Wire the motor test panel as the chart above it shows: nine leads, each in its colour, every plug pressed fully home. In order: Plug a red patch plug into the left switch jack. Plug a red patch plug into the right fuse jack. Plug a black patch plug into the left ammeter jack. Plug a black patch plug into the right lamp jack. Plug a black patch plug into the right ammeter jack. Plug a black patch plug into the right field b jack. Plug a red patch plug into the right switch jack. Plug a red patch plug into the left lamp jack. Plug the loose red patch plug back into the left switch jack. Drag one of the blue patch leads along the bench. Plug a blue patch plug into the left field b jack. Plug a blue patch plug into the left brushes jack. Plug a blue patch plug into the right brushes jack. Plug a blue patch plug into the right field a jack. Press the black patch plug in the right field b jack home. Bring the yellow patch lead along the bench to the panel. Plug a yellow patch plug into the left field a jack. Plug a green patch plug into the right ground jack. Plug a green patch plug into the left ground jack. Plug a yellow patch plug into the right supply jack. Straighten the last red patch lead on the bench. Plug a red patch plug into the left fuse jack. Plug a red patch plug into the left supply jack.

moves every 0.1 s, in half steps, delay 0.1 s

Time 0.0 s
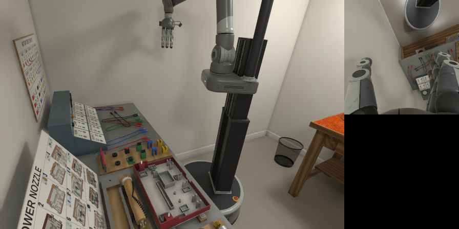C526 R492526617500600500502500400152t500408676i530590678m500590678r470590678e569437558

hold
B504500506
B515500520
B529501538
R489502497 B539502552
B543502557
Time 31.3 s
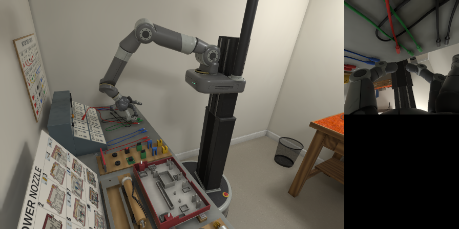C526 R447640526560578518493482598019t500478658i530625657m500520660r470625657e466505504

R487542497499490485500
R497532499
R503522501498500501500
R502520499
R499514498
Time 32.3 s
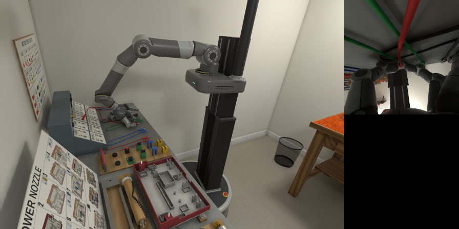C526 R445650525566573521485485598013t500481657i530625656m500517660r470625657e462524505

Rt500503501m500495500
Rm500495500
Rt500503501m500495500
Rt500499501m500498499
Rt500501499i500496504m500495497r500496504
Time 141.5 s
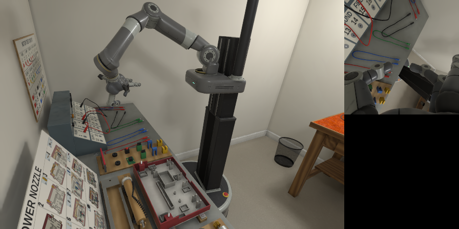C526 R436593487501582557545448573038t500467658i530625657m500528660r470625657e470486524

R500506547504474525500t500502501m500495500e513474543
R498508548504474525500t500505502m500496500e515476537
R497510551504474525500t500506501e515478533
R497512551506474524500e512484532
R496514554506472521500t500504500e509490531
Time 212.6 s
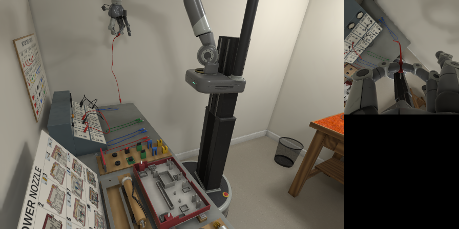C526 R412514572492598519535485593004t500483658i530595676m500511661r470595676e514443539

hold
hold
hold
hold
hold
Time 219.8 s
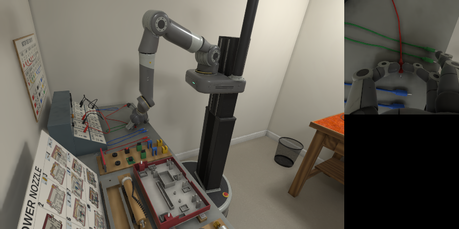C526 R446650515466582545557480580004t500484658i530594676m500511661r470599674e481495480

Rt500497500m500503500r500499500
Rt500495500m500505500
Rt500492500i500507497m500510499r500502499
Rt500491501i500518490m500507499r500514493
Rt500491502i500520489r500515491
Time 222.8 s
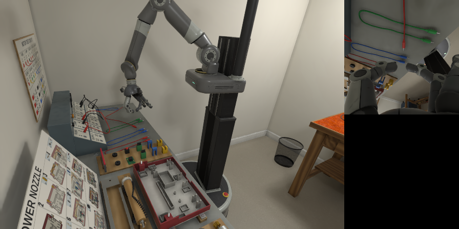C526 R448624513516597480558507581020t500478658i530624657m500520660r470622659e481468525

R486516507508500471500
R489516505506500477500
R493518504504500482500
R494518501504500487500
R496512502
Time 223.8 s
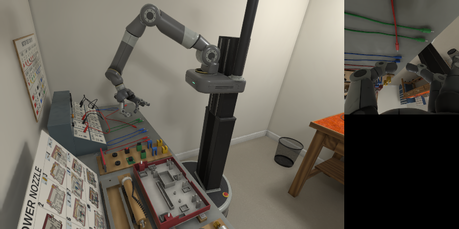C526 R445629516542590487558484580020t500478658i530624657m500520660r470622659e471485518

R500552500485502476500
R499550498486502478500
R502550499486502478500
R502550499487502480500
R500542500491502487500
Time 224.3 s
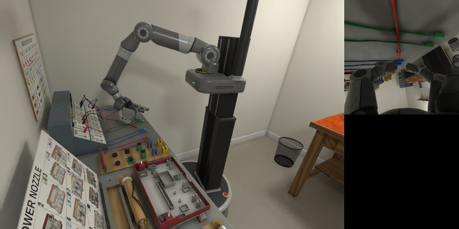C526 R445642515560576477555481581020t500478658i530624657m500520660r470622659e461509525

R502532499
R502522499500500500500
R500518500
R498514501
R501510502
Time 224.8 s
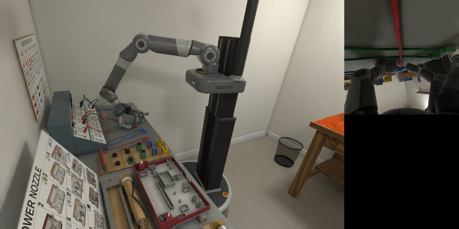C526 R446650515565571473554481582019t500478658i530624657m500520660r470622659e459521527

R501510502t500504501m500495500r500503497
Rt500504501
Rm500495500
Rt500503501m500495500r500503497
Rt500503501m500495500
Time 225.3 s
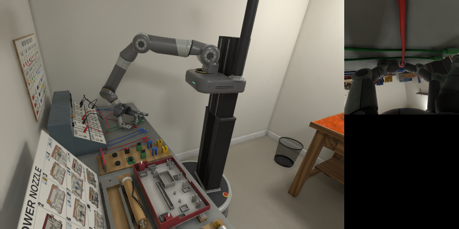C526 R445650514564572473555483582011t500482657i530624657m500516660r470621660e459521527

Rt500503500m500495500
Rt500504500m500495500
Rt500499500m500499499
Rt500500499i500498502m500497498r500503498
Rt500502499i500493506m500495496r500498501
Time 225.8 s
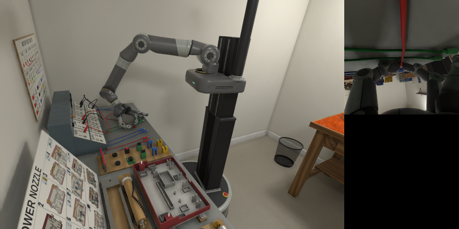C526 R445650514564572473555482582005t500484658i530624657m500512661r470621660e459521527

R503504505m500495497r500495504
R503496505i500492506r500492506
R503488505i500492506r500492506
R503480501i500492506m500496498r500492506
R502474499t500502500i500492505m500497499r500493505
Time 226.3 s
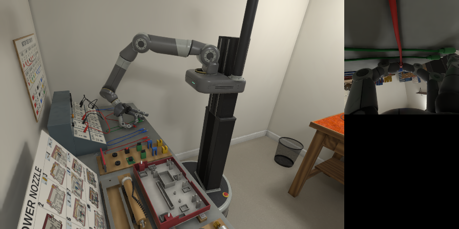C526 R446649515564572473554481582005t500483658i530615664m500511660r470615665e459520527

R499472498r500496502
R500478500t500501499i500498501r500500499
R500488500r500501499
hold
Rt500502499i500502499
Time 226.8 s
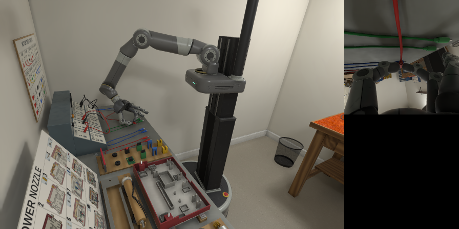C526 R446644515564572474555481582005t500483658i530608669m500511660r470609668e460514526

hold
Rt500504498m500494497
R500498500t500506497i500496502m500491495r500496502
R500494500t500507496i500492505m500490494r500493504
R500490500i500492505r500492505
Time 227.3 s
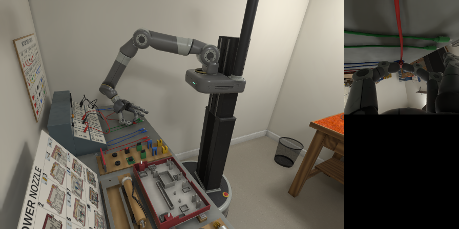C526 R446643515565572474554481582004t500483658i530608669m500511660r470608669e460515526

R500484500i500492505r500492504e504484507
R500478500i500493504r500492504
R498472501502500508500
R496470502506500521500
R494468501509502531500t500508496i500498501m500488494r500497501
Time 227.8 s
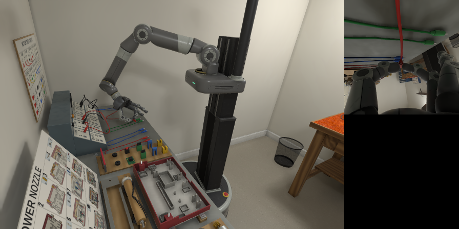C526 R445638515561575474555483581004t500484658i530598675m500511660r470597675e461508527

R489466501510502533500
R485466501511500535500t500509495i500498500m500486493
R485468501511500535500t500511494m500484491
R485468501511502535500t500509494i500498501m500486492r500500501
R485468501511502535500t500511493m500484490
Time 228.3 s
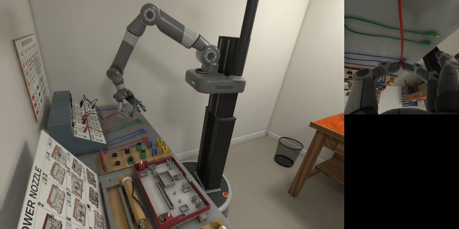C526 R441629515533593482560494580004t500484658i530595676m500511661r470594676e471484522

R484470499511502535500t500512492m500482488
R481470498513502534500t500513492i500499500m500480487r500499500
R481470498512502532500t500515490m500478485
R482472500513500534500
R483472502513500534500t500514491m500479486
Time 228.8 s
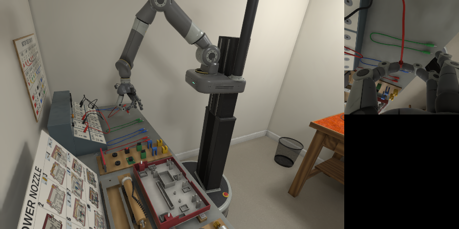C526 R435621515501600492562506579004t500484658i530594676m500511661r470594677e483468517

R481470498511502535500t500512493i500499500m500482489
R479470498511502535500m500483490r500499500
R479472498513502534500m500482489
R476470497513502534500t500514491i500501500m500480487r500501500
R474468498513502534500t500515490m500478485r500501500
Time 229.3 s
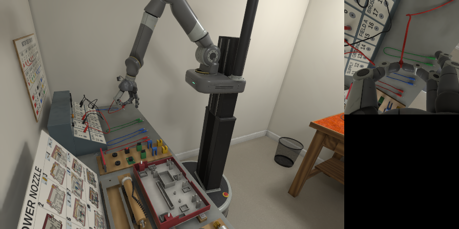C526 R429613516468595503559517579004t500484659i530593676m500511661r470593677e493459513

R472468498513504534500m500477485
R467468497514504536500
R462464492514504536500e516506447
R458464492513504534500e513512442
R450464490513506534500e507520443
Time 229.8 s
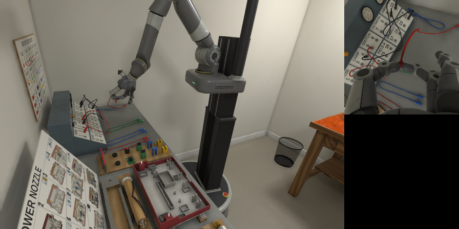C526 R419603515440579514554527580004t500484659i530594676m500511661r470594676e499457503

R442466487514508536500
R430474482513512534500
R418486472510516533500
R414508463508518529500
R416536458508520525500
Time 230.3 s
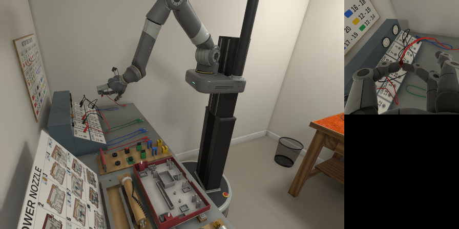C526 R400595510422555529553535577004t500484659i530594676m500511661r470594676e498467487

R424560458507520519500
R438576458509518513500
R452578464510514511500
R463572472510510506500
R473562478509508504500
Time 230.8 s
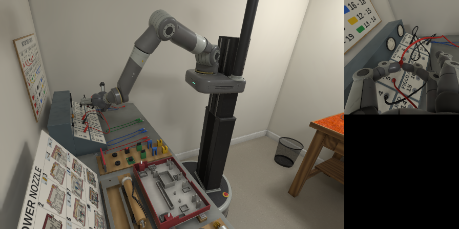C526 R382612500421541546560537571004t500484659i530594676m500511661r470594676e490497467

R479550486505506502500
R487532491503502501500t500514491m500478485
R494512496t500511494i500498501m500483490r500498501
R499504498t500508496m500487493
Ri500499500r500499500
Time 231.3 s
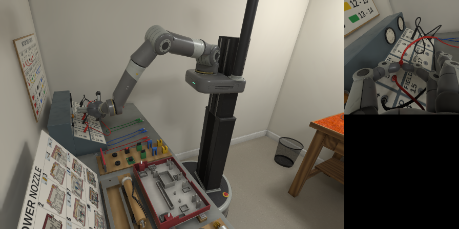C526 R378621497422537550562535570004t500484659i530594677m500511661r470594677e487512465

hold
Rt500508495i500501499r500501499
hold
hold
hold
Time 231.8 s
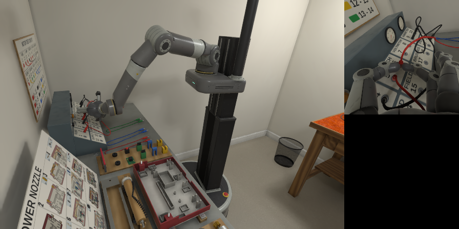C526 R378621497422537550562535570004t500484659i530593676m500511661r470593676e487512465

hold
R496496509
R489494514
R488498513
R490502507
R492506502
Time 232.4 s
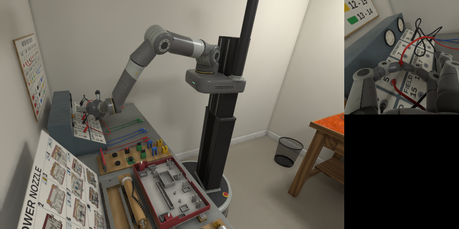C526 R376620499422537550562535570004t500484659i530594676m500511661r470594676e486512466

R495508498
R496508497
R496508500
R496508500
R497506499
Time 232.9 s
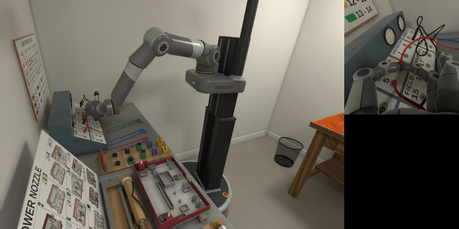C526 R375622499422537550562535570004t500484659i530594676m500511661r470594676e484515467

hold
R500502500
hold
hold
R500504500t500511494i500502500m500483490r500502500
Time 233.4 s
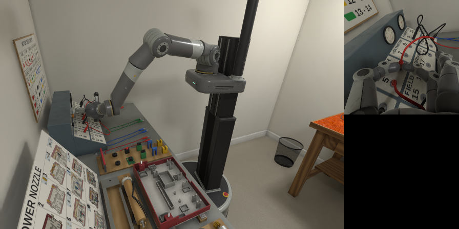C526 R374623499422537550562535570004t500484659i530594676m500511661r470594676e484516467

R499506503t500514491m500478485
R499510503t500516490m500475483r500501500
R499512503t500518488i500499500m500473480
R498512501t500519487m500470477r500499500
R496508502
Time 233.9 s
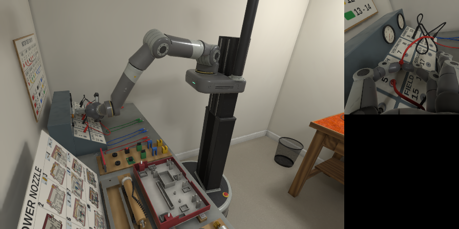C526 R374624499422537550562535570004t500484659i530595676m500511662r470595676e484517467

Rt500519488
hold
hold
R501504502t500517489i500503499m500472479r500502499
R501500502t500508494i500513493m500485488r500513494
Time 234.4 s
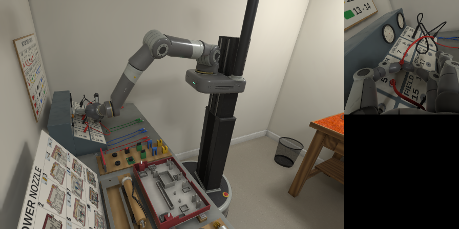C526 R374624499422537550562535570003t500485658i530594676m500512663r470595676e484517467

Rt500498499i500525485m500500495r500523487
R499498503499500498500t500494500m500506497r500524485
R500496504491496491500i500515489m500507498r500518486
R498494505483490484500t500495501i500510492m500507500r500507494
R498494505478488480500t500498500m500503500r500505496
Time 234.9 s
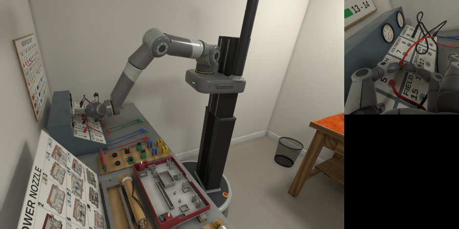C526 R374624500422541548562535570011t500481658i530618662m500516659r470620662e483514468

R498494505477488478500r500505496
R498492505477488478500
R499494507477486478500r500502498
R499494507477486478500
R497494508477488478500r500502498
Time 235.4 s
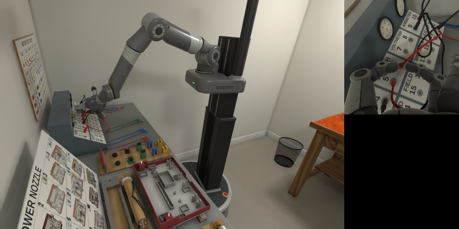C526 R374623501428564528561537570016t500479658i530625657m500519660r470623658e479498481

R496492505477488478500
R498494505478488480500
R499496503486492487500
R498496501
R499500498499498498500
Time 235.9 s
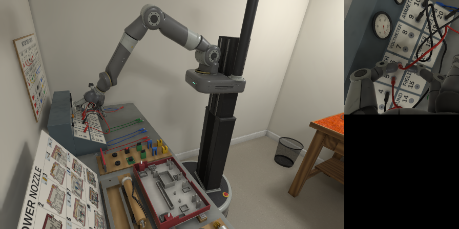C526 R374622502439579509561539569016t500479658i530625657m500519660r470623659e475488497

hold
hold
hold
hold
hold
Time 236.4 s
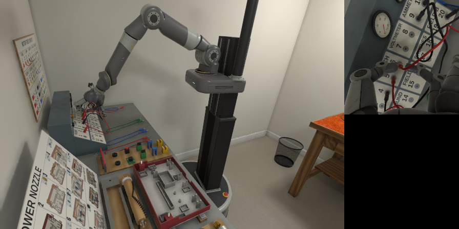C526 R374622502440579509561539569016t500479658i530625657m500519660r470623659e475488498

Rt500504500m500496500r500502498
Rt500505500
Rm500496500
Rt500504500m500496500
Rt500503500m500496500
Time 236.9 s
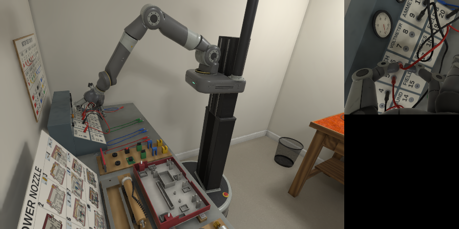C526 R374622502439579509561539569009t500483658i530625657m500515660r470622660e475488498

Rt500500501m500496500
Rt500499500m500499500
Rt500506496i500496503m500489494r500501499
Rt500514491i500493506m500480487r500497502
Rt500518488i500493506m500474481r500494505
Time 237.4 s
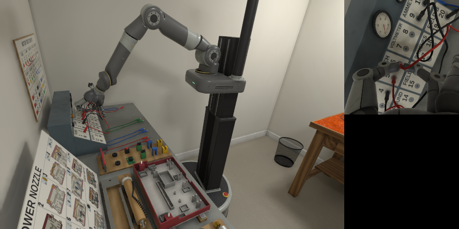C526 R374622502439579509561539569005t500484658i530624657m500512660r470622660e475488498

Rt500518488i500492506m500473481r500492506
Ri500492506r500494504
Rt500519488i500492506r500495503
R499506498i500492505r500499501
R496510497i500492505m500473481r500502499
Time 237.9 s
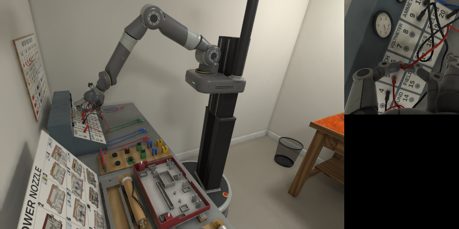C526 R374622501439579509560539569004t500484658i530613666m500512660r470606671e475488498

R494516496i500492505
R491520496i500492505
R491524496i500492505
R491526496
hold
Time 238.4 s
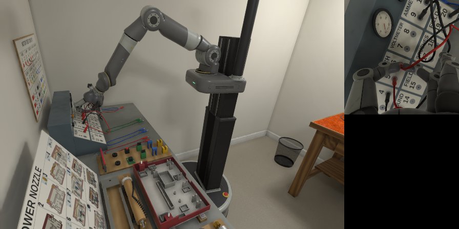C526 R373624501439579508560539569004t500485658i530601674m500512660r470608670e474491497

hold
hold
R500510500t500516490i500503498m500475483r500501499
R503502501t500507495i500512493m500487491r500506496
R504500503t500497499i500523484m500502498r500510493
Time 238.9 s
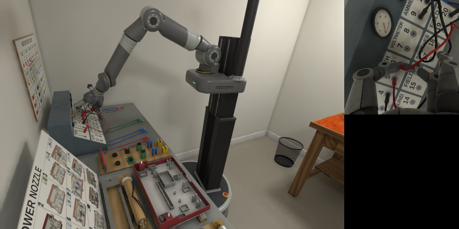C526 R373624501439579508560539569004t500485658i530598675m500512660r470608670e474490498

R505496502t500493501m500508500r500510493
R511488499t500492501i500515489m500510501r500507494
R516478496t500494501i500509493r500505496
R521468494t500497500m500503501r500507493
R522456491498500501500
